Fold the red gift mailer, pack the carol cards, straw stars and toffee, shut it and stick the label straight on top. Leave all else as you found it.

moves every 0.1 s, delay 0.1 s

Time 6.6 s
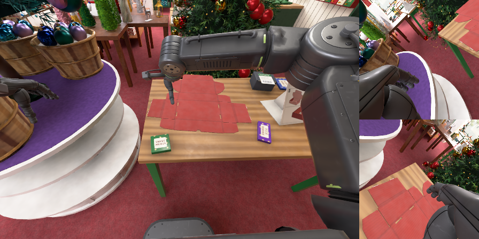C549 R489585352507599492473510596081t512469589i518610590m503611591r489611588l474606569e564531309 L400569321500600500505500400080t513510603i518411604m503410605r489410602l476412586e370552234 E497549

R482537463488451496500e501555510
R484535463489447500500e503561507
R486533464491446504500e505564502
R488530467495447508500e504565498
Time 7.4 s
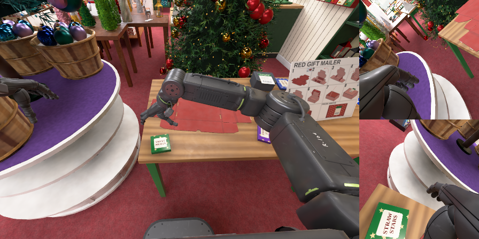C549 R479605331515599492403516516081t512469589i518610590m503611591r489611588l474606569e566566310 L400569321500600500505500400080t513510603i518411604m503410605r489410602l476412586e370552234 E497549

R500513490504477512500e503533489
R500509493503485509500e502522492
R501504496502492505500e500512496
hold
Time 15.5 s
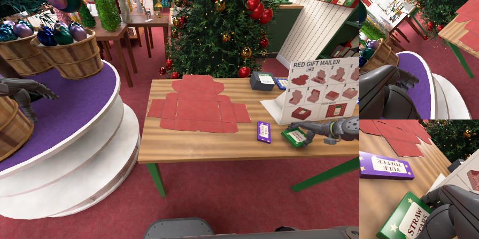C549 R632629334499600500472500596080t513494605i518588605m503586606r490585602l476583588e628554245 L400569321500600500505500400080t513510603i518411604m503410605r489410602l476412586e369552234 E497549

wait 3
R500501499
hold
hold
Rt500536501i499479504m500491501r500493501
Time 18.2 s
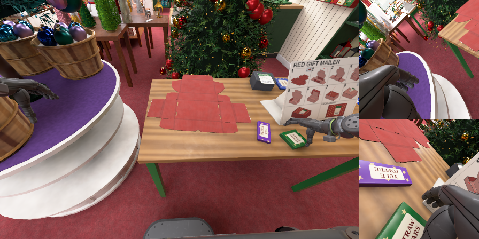C549 R629624336498600503471497596081t512482599i518597600m503597601r489597598l476595581e628554245 L400569321500600500505500400080t513510603i518411604m503410605r489410602l476412586e369552235 E497549

R456485530509495508500l500501500
R456484529510495508500l500500501
R455483528510495508500l501500500
R457484525509495508500e496510516
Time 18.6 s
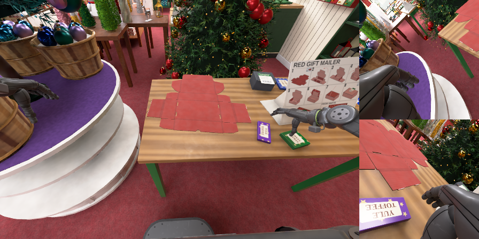C549 R614619347489599512466485593081t512482599i518597600m503597601r489597598l476595580e627558249 L400569321500600500505500400080t513510603i518411604m503410605r489410602l476412586e369552234 E497549

R469488517e496508512
R484493508504498503500l499502498e498504507
Re499503503
hold
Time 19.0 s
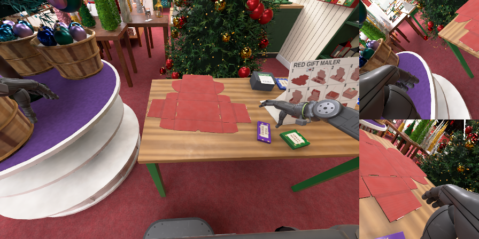C549 R602615354481596520463475590081t512482599i518597600m503597601r489597598l477593582e626562253 L400569321500600500505500400080t513510603i518411604m503410605r489410602l476412586e370553234 E497549

hold
hold
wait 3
R499499499
hold
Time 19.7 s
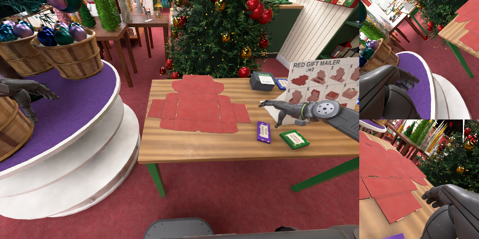C549 R602615354481596520463474589081t512482599i518597600m503597601r489597598l477593582e626562253 L400569321500600500505500400080t513510603i518411604m503410605r489410602l476412586e369553234 E497549

hold
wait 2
Lt515493502i501494498m500497500
Lt540468497i502483491m500486497r499494498l499499499
Lt549442483i503476485m500473490r498483492l497495497
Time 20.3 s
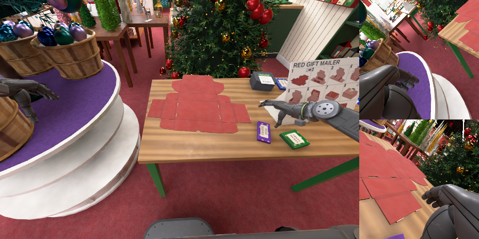C549 R602615354481596520463474589081t512482599i518597600m503597601r489597598l477593582e626562253 L400569321500600500505500400080t522507605i518408603m503408605r489410602l476412586e369553234 E497549

Lt531426466i504475480m500473488r497478488l493490492
Lt498434463m500477485r497478485l492487489
Lt483459476r498488490l493488487
Lt486483490i501497497r499494494l497496495
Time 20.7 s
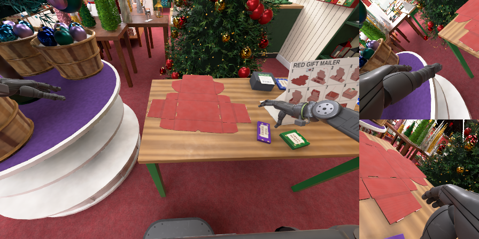C549 R602615354481596520463474589081t512482599i518597600m503597601r489597598l477594581e626562253 L400569321500600500505500400034t560426570i522383586m503375590r486384588l469402578e369553234 E497549

Lt492495499i501502502m500504504r500499499l499498498
Lt494504507i501507507m501545519r501518512l500507505
Lt489510512i502513511m501584500r504564513l505537513
Lt483515512i502517512m501581464r506584480l512565495
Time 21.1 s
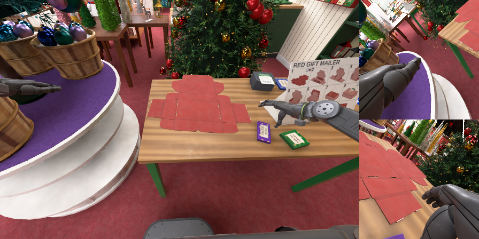C549 R602615354481596520463474589081t512482599i518597600m503597601r489597598l476594581e626562253 L400569321500600500505500400011t547418570i523387590m504402605r486394594l468404580e369553234 E497549

Lt483513507i501514508m501545451r504562452l513558465
Lt489506501i500510505m500511469r502523454l513526458
Li499507503m500501490l504502476
Lt498503501m500500494l500500493
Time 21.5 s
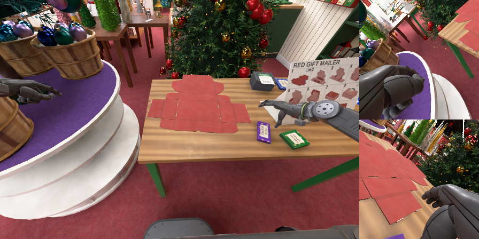C549 R602615354481596520463474589081t512482599i518597600m503597601r489597598l476594581e626562253 L400569321500600500505500400000t529432579i525403600m505467559r492470556l482469554e369553234 E497549

Li500503501l500500498
L498501501501500499500r500499499
L492505508502499496500l500500499
L485513518505497491500l500500499e501522504
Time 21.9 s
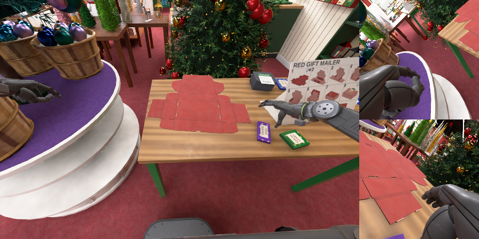C549 R602615354481596520463474589081t512482599i518597600m503597601r489597598l476594581e626562253 L399569321501600500505500400000t527434579i524408602m504467554r491469549l481468547e369553234 E497549

L478524531507496486500e504539512
L476537543509495483500e508553519
L481551557510496482500e515561530
L494566569510498482500
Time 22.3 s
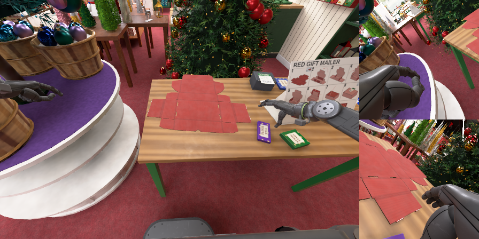C549 R602614354481596520463474589081t512482599i518597600m503597601r489597598l476594581e626562254 L394576330514599507509505401000t527435580i524408602m504467554r491468549l481468546e370563238 E497549

L516577580510501485500
L544582588509504489500e547558567
L574579592509509496500e558545575
L599568590509513503500e566530579
